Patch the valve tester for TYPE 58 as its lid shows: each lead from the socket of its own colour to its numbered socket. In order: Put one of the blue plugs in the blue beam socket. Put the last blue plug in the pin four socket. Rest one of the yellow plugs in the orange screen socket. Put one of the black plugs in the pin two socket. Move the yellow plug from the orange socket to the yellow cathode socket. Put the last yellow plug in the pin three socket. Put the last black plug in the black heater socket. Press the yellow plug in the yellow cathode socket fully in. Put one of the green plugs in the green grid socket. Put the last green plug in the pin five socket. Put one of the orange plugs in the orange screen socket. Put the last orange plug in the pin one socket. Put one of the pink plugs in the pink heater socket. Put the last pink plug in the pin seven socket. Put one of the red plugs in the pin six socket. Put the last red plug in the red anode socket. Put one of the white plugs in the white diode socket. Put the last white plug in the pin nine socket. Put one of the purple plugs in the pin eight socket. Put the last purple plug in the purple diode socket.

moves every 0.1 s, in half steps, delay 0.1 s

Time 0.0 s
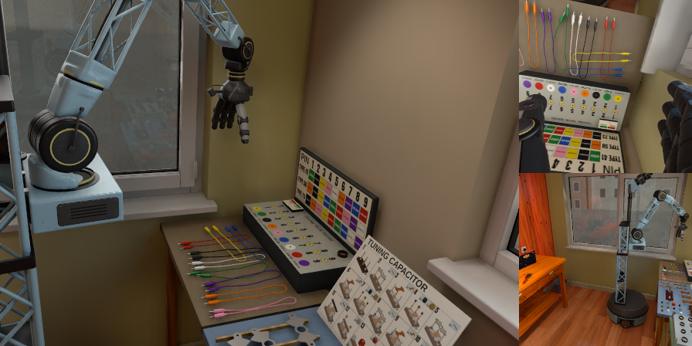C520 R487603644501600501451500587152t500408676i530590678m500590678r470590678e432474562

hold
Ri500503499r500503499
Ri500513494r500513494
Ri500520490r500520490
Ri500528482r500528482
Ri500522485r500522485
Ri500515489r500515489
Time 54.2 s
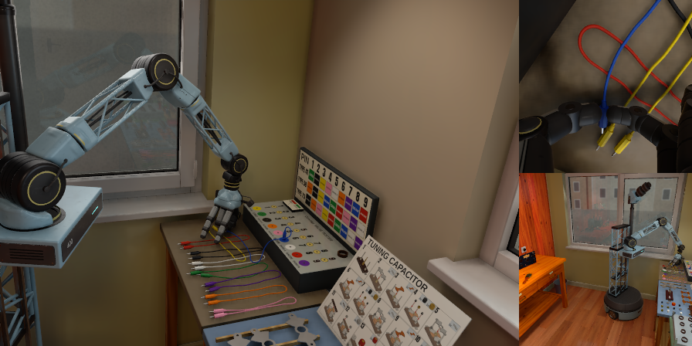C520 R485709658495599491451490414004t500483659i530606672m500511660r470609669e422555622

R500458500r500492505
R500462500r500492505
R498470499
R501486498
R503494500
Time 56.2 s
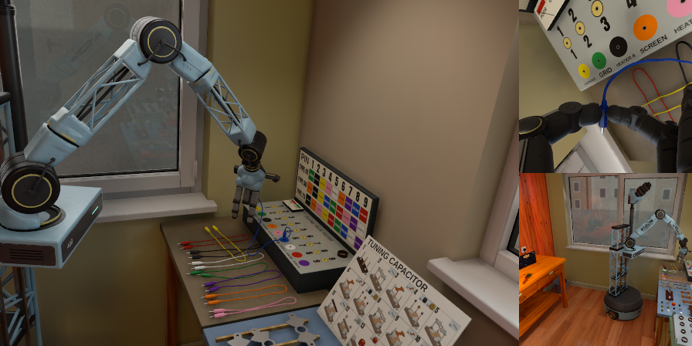C520 R508666650505585552476552418004t500484659i530607671m500511660r470596676e433526574

R534458487504508464500
R523474491488514459500
R516490493478516458500
R511502496474516460500
R511508493474516463500e500500497
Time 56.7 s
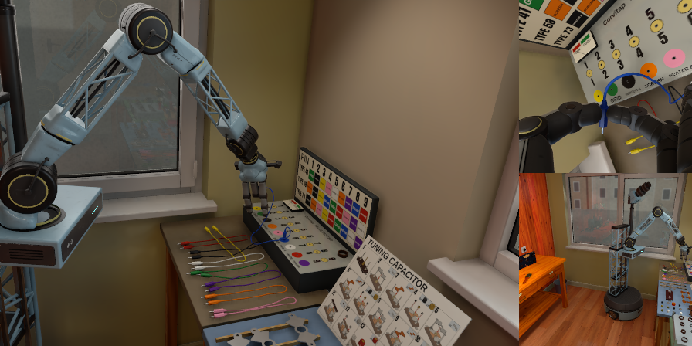C520 R517656646534579550489557418004t500484659i530608670m500511660r470595676e428519565

R511512493472518461500e499508523
R511512499470520457500e496514551
R511514499467520455500
R511514496467520452500
R511514496468520450500
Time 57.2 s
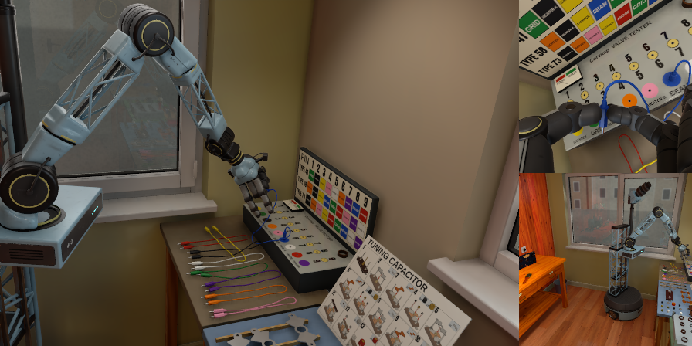C520 R521659644567570523492537407004t500484659i530608670m500512660r470595676e428521572

R511514499470520452500
R513516500470518452500
R511516499471518450500
R511516499473518449500
R511516499474518450500
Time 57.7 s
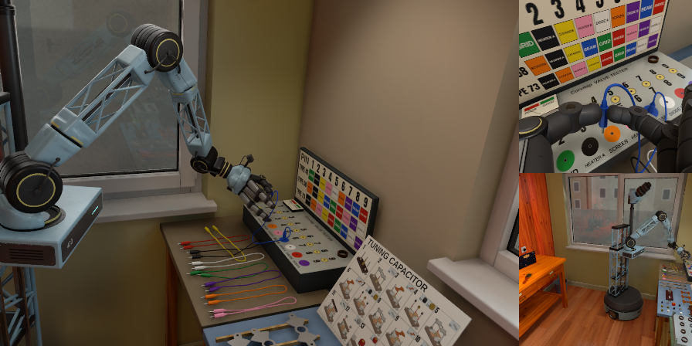C520 R525662641593535492487513402004t500484659i530608670m500512660r470595676e431541600

R510520498477514455500
R508526499479512462500
R504532501485508472500
R502540501491504480500
R500546500496502489500
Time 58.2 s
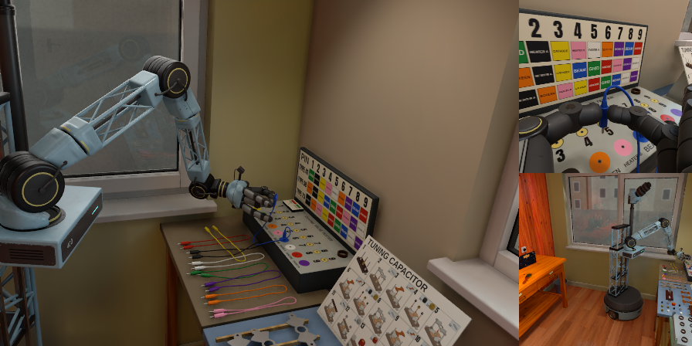C520 R528668641598501478478501402004t500484659i530608670m500512660r470595676e434563618

R500548500
R500544503
R499536502
R500526500
R500516500
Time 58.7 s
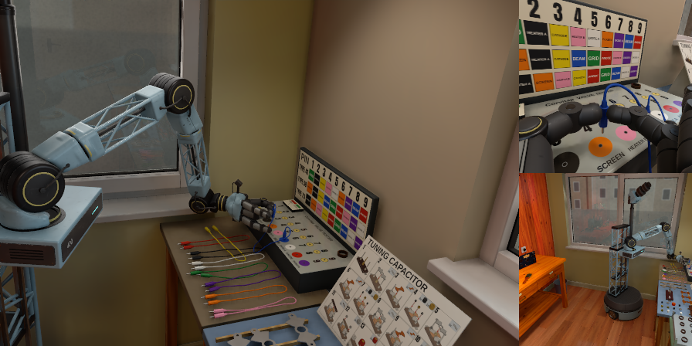C520 R528679641597498477477500403004t500484659i530608670m500512660r470595676e436573622

R500508500
hold
hold
hold
R503504500499500502500
R503510503497500503500
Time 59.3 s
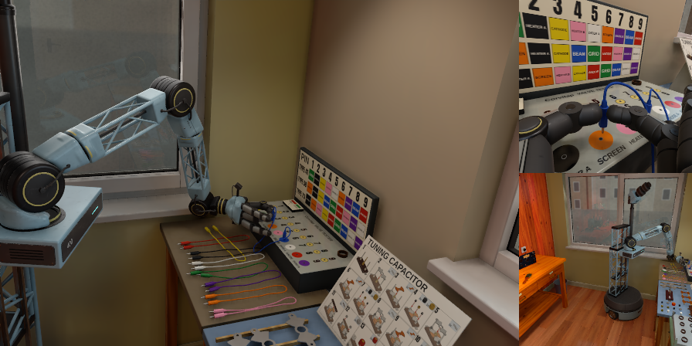C520 R528680641597498477477500403004t500484659i530608670m500512660r470595676e436574622

R503512503
R502512501
R503510497
R503510497
R501508498
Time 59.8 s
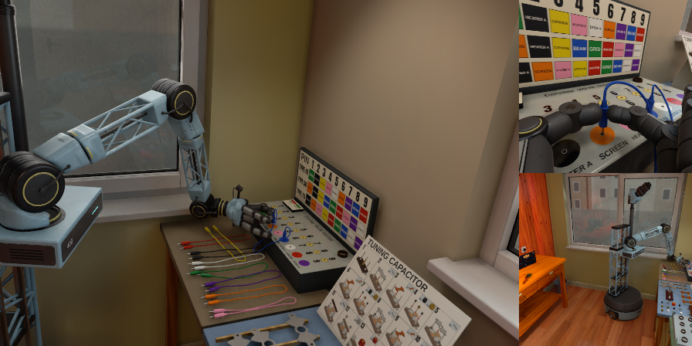C520 R529683641597499477477499403004t500484659i530608670m500512660r470595676e437576622

R500508500
hold
hold
R500502497
hold
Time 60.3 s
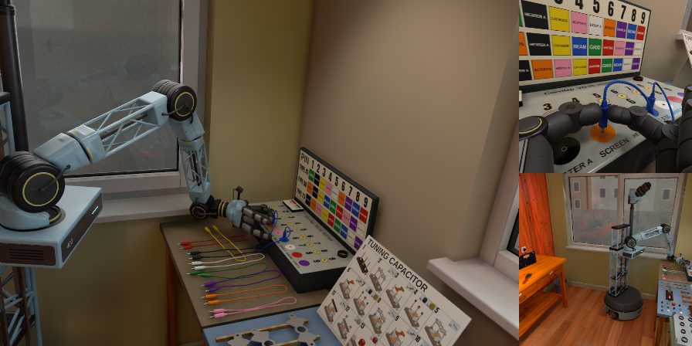C520 R529684641597499478478499403004t500484658i530608670m500512660r470595676e437577623

hold
R498502499
R498504499
R498506499
R498508499
R498510499
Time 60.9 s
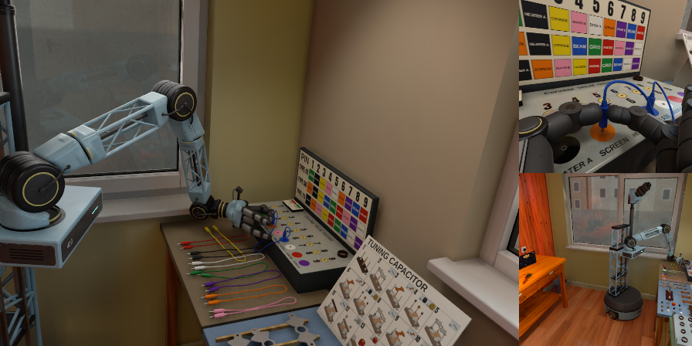C520 R529684641597499477477499403004t500484659i530608670m500512660r470595676e437577623

R498510499
hold
hold
hold
Rt500508495m500490495
R500502497t500501500m500499500
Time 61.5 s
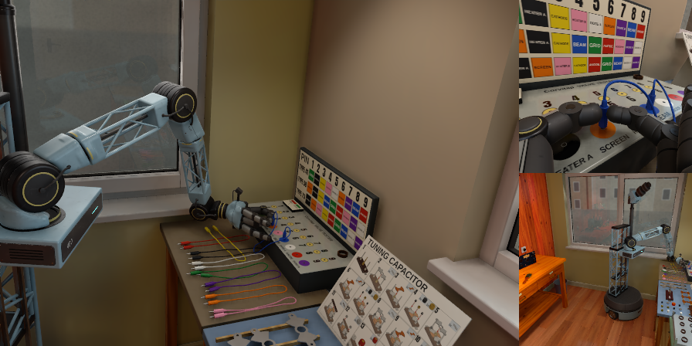C520 R528685641597499477477499403004t500484659i530608670m500512660r470595676e438579623

Rt500499500m500501500
hold
Rt500498500m500502500
Rm500502500
Rt500495500i500505497m500506500r500508496
Rt500493499i500511492m500508499r500518490
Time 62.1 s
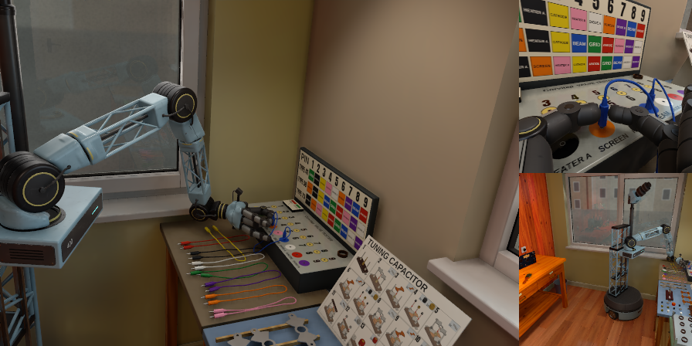C520 R528686641597499477477499403010t500481659i530608670m500514661r470596675e438579623

Rt500495499r500520488
Ri500507495m500505500r500519488
Ri500505495r500513490
Ri500506495r500509493
R500500500500498503500i500507494
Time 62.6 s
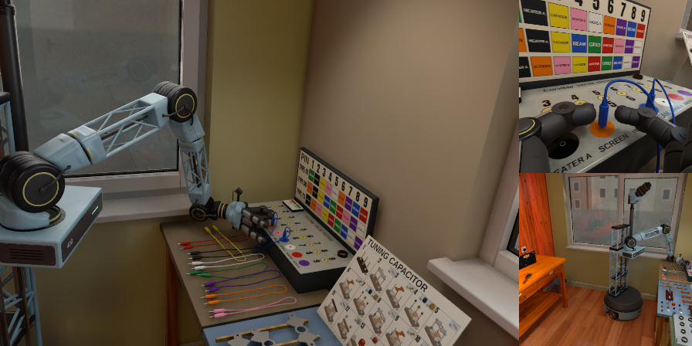C520 R528686641597499477477499403022t500476658i530619662m500521660r470622659e438579623

R500500500501494506500r500503498
R500498500501488508500i500502498
R500496497501482511500
R501494498501474514500r500501499
R501494498500470516500i500503498r500502498
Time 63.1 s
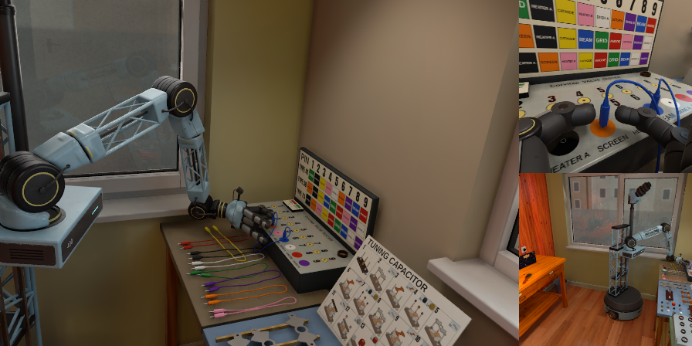C520 R529685641599507490491498400022t500476658i530622659m500522660r470623659e438571619

R501496498499468517500e501448467
R501496498499466517500i500502498
R501494498497464519500
R501494498495464522500r500503497
R504494498494464523500r500502498
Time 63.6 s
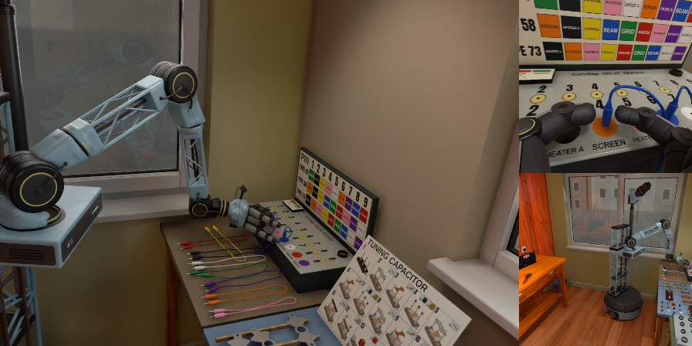C520 R528685642596521517518497402022t500476658i530625657m500522660r470625657e439560611

R504496498492464525500
R504498498491464526500
R504496498487464528500r500502497
R504496498482468532500r500502498
R504496498473472532500r500502498e485446449
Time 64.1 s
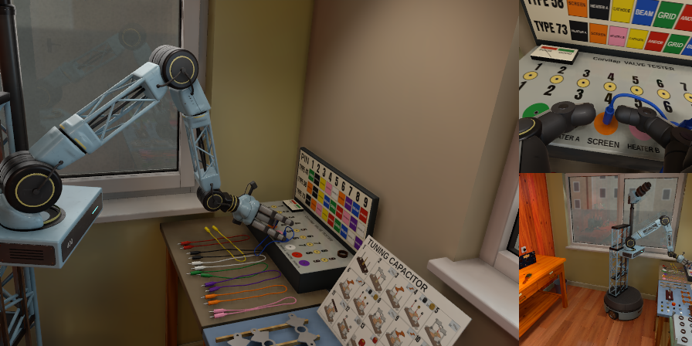C520 R529684642580544541547495412022t500476658i530625657m500522660r470624658e442546594

R504496498467482530500r500497502
R506496499464492525500r500498502
R503496503462498521500e448480540
R503496505467504514500r500499501
R502498504475508511500r500505495
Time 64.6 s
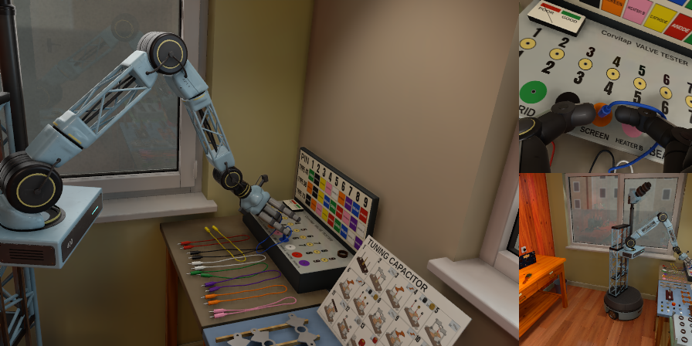C520 R529685642563571531558483420022t500476658i530625657m500522660r470621661e434537592

R503498503478510508500r500504496
R503498500479510506500
R502496504479512506500r500505496
R502496504482514506500r500503497
R501496506482516506500r500505496
